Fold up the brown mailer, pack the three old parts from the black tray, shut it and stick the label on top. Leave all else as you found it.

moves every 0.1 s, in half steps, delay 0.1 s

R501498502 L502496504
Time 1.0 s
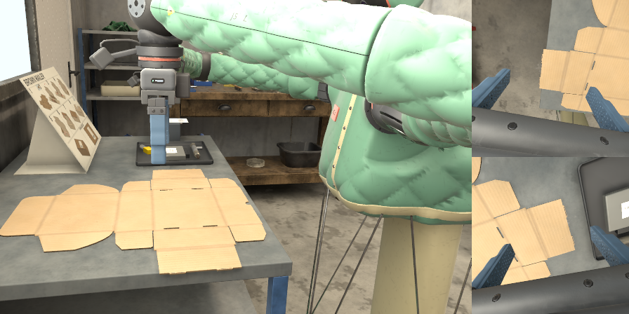C516 R454569529500600500489500599110e472529653 L473547405500600500489500599110e576512336

R503492501 L502492504
R504478503e497486495 L503478501e490480503
R502462504e497470495 L503462501e490464503
R502448504e497460495 L504448503e488456504
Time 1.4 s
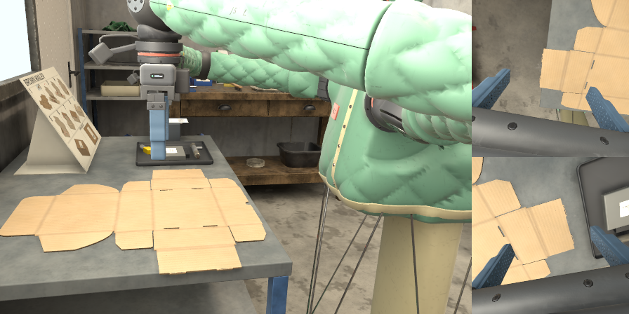C516 R454566529500600500489500599110e472527653 L472544405500600500489500599110e576510336

R504456503e496468493 L504454503e488462504
R501464502e496474493 L502462504e487466502
R500464500e496470493 L499462503e487462502
R501468502e497468495 L501468502e490460503
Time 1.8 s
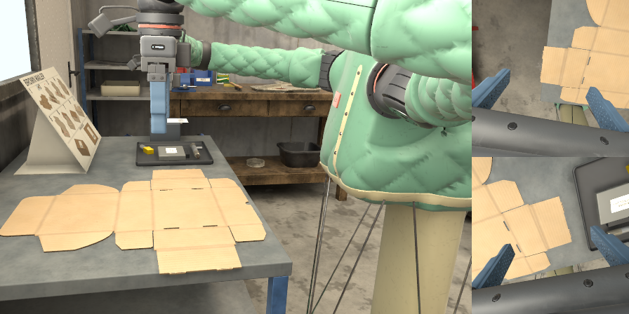C516 R454557529500600500489500599110e472518653 L473534405500600500489500599110e576502336

R504482503e497482495 L504480503e492474502
L504492503
hold
R501496502
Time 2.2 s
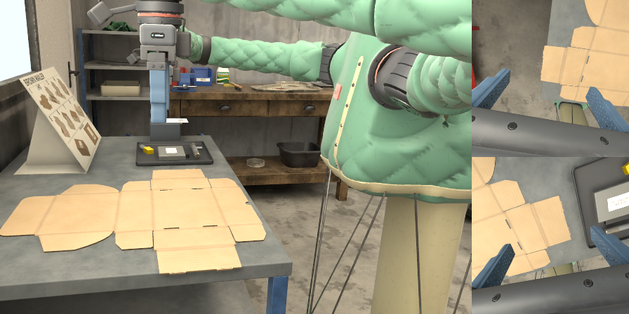C516 R454554529500600500489500599110e472513653 L473532405500600500489500599110e576497336

hold
hold
B495501502
B485503507
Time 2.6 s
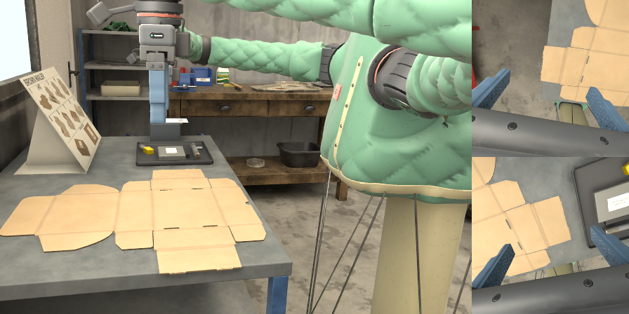C516 R454554529500600500489500599110e472513653 L473532405500600500489500599110e576497336

B473505512
B461508517
B451510521
B445510524
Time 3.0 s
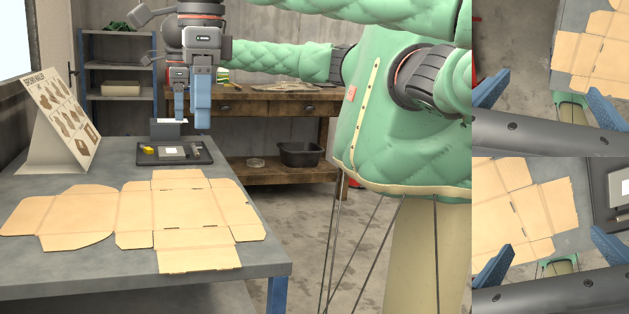C516 R468554521500600500485500599110e479513647 L492532398500600500484500599110e596497333

B441511527
B439511527
B441511526
B443511526
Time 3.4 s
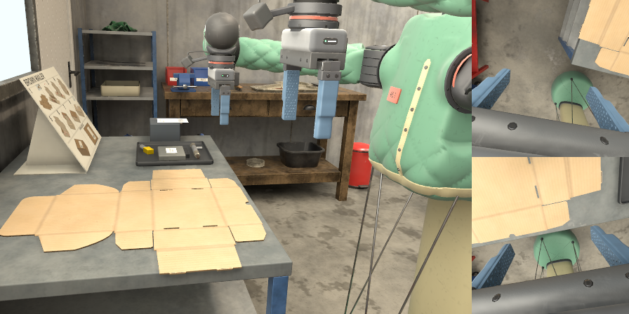C516 R496554508500600500477500597110e496513635 L530531387500600500477500597110e636497331

B450509523
B458508519
B469506515
B482504509
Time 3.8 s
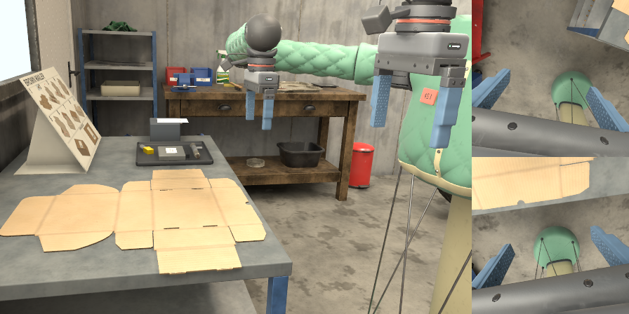C516 R519553499500600500470500596110e512513625 L561531381500600500470500596110e672497332

hold
hold
hold
hold
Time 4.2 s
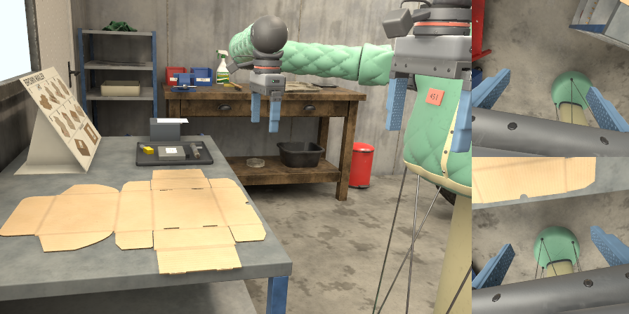C516 R520554497501600500470500595110e515514623 L563532379500600500469500595110e679496332

hold
hold
hold
hold
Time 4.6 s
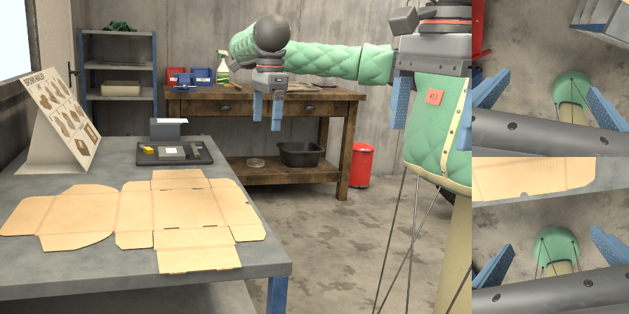C516 R522553497500600500469500595110e515513623 L565531379500600500469500595110e680497332

hold
hold
R539492472483514479460 L488500508500500500460
R575482440467528460460 L473506513500500500460
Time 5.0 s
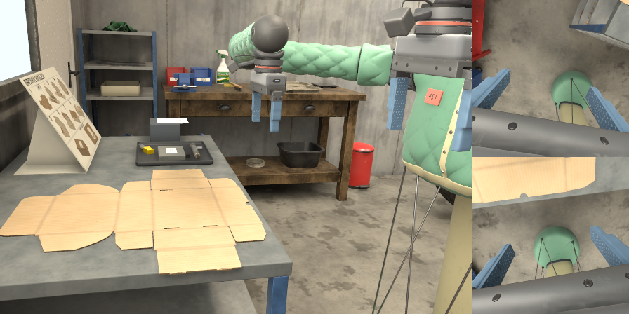C516 R522554497502600498471502596110e515513623 L564532380500600500469500595110e680497332

R582474435464536451460 L463510516500502500460
R577462440468540444500e500556496 L461510517500502500460
R569450446472544443460e503550501 L461510517498502501460
R561438452475548441460e505548506 L463510516498502501460
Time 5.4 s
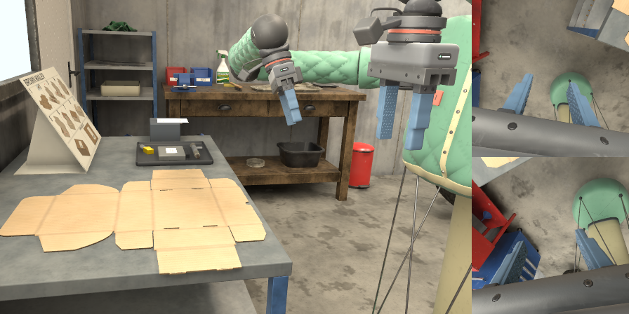C516 R539547482534589469505531595060e514524622 L555534383500600500470500596040e672495333

R548428456478552437460e508546512 L461510517500500500470
R533424459482554436470e509542513 L460510518
R513422462485554434500e510536520 L458510519501502502500
R497418466486558431500e512530525 L456512519
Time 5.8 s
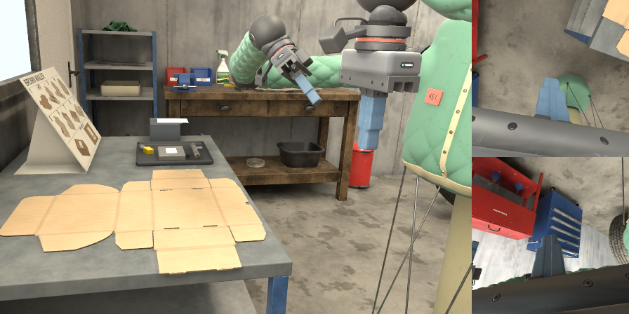C516 R548532472551562440556529578000e516532625 L546538386500600500471500596000e663492334

R478420473489558432500e513520531 L457512517
R462420477490560431500e512506530 L455512518498502501500
R450430485492556435500e512490534 L454512520
R446442491491548442500 L456512519
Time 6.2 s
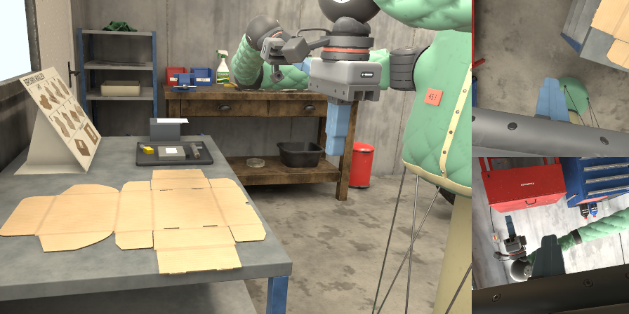C516 R542516466543532416590495544000e519534632 L536541389500600500473500596000e653490336

R443452497492544448500 L453512519
R443460502494542452500 L452512519500502500500e438492519
R441466507493540454500 L452514519
R443472510493536459500 L454512520
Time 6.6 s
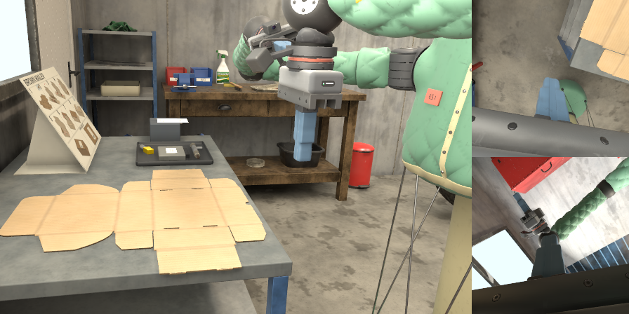C516 R529506465521514403590460514000e522525641 L525545393500600500473500596000e642489339

R456480511496526469500e511438517 L465508515
R470486508498518479500e508446512 L476504510
R479490506498516483500e508444507 L482504509501502502500
R480492505497516486500 L484504508
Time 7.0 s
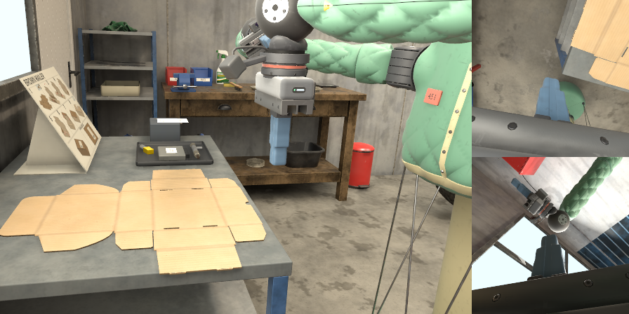C516 R519503467506507400581441500000e525508647 L518547396500600500474500596000e633488342

R479490506498514483500 L482504509
R476490510498514479500 L476504510
R475496512497516477500 L472506512
R475496512497516477500e513438491 L473506513498502501500
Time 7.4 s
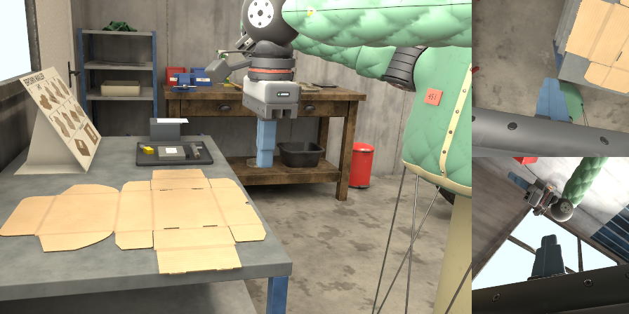C516 R513502468496505400571429493000e530488648 L512549398500600501474499597000e629489344

R470496517497518470500e513452491 L467508514
R460498522497524463500e516448492 L457512517
R449500527495528458500e519442488 L452514519500502500500
R443506528494530456500e515448486 L450514520
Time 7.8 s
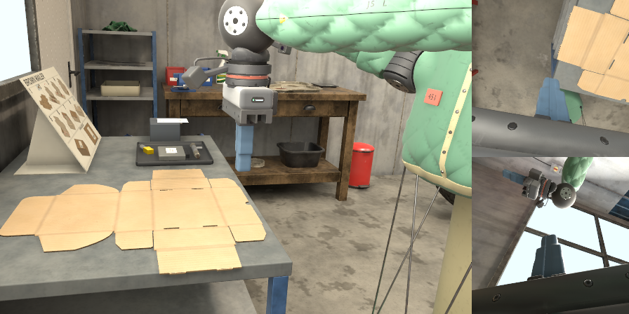C516 R505502472481505402549414486000e536472648 L504552401500600500475500597000e621489348

R438514528493530454500e511458481 L452514519
R435520530495532453500e507462479 L453512517500502500500
R425528533494536452500e505462473 L451514518
R419536535493538450500e500462464 L452512519
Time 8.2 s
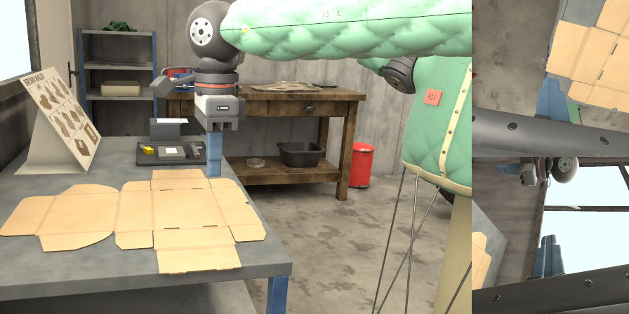C516 R490506479461511409512402484000e541460646 L492555404501600500477500597000e610490354

R409550541492542444500e497462453 L453514519
R397562544492548439500e493460441 L455514518499502503500
R392578549490554436500e487458424 L455514518
R392590551489558432500e485452402 L454512516500502500500
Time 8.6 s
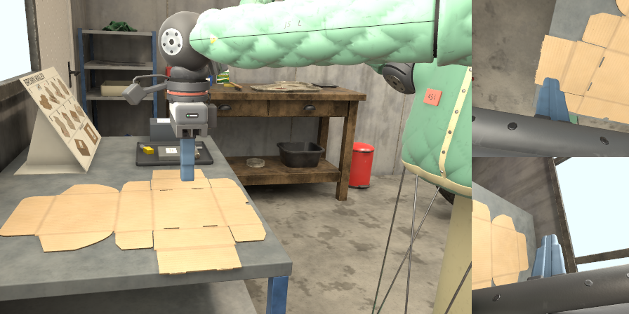C516 R468519488440527424464407495000e542451639 L481559408500600500478500597000e600492360

R403590548490558436500e481460398 L458510514
R421584543492552444500e474488415 L464510513
R440572536495544453500e466514436 L470506512
R463546525498530470500e471518454 L483502511
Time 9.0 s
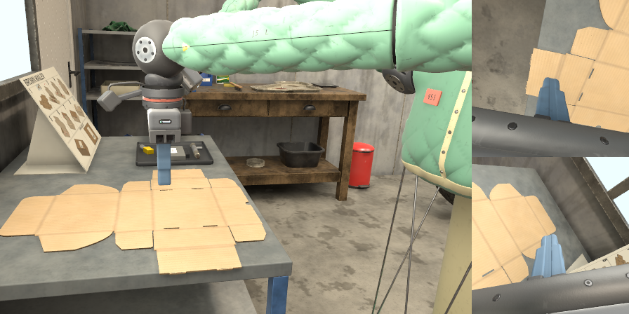C516 R447539499432552448430433524000e540443624 L472563412501600500478500598000e591494367

R489514510498512487500e480510469 L496498504
R504498503e487506478
Re488508479
hold
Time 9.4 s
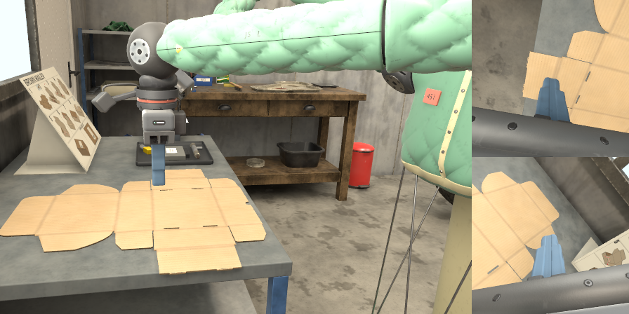C516 R444543501433558453426440531000e538444621 L470563413500600500478500598000e590494368

hold
hold
R502498499 L503496501
L504494500
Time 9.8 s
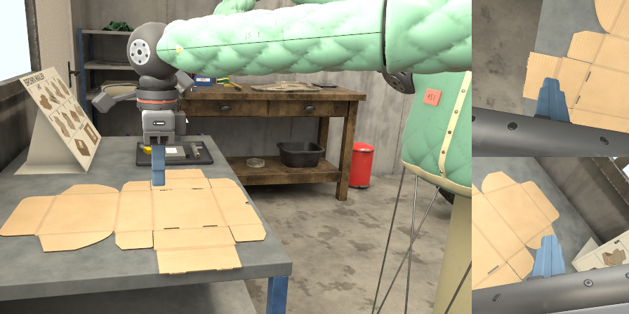C516 R444543501433558453426440531000e538444620 L470563412500600500478500598000e589494368

hold
hold
R503496501
R495510507501508493500e484510472 L496500502500502500500
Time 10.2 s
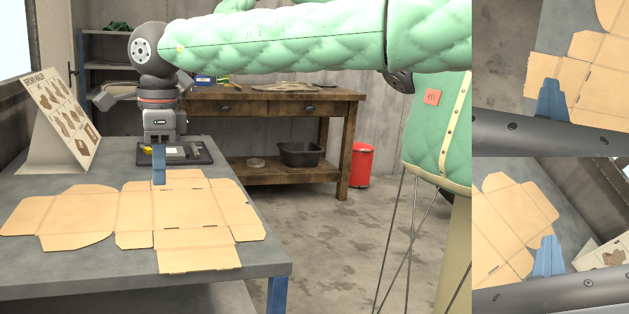C516 R444543500433558453426440531000e538444620 L470563412500600500478500598000e590494368

R473540522498526474500e472520458 L483508506
R458566532496542460500e457542454 L473514509
R456584537496554451500e441578471 L467520510499502503500
R464588540496560446500e433612491 L465522511
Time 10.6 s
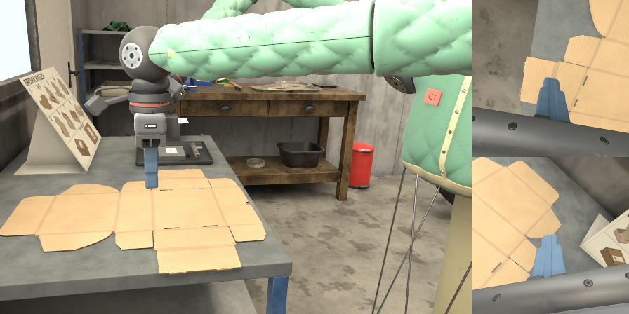C516 R437553506438572468424457550000e534448616 L466565413500600500479500598000e586496371

R477582538496560446500e434630497 L470524511500500500500
R491574536498560445500e441632493 L478530509500500500500
R503564530500558446500e447628484 L489534505
R514552520502556450500e458598465 L497536499
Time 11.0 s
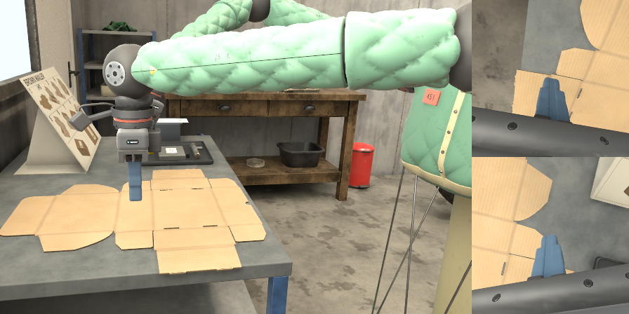C516 R432572513464593489444488582000e522472618 L459573415500600500480500598000e581499376

R525542514505554451500 L501536497
R534530506506550453500 L503538496
R526534503504534467500 L504544498e478532520
R512546501503512487500 L502548499
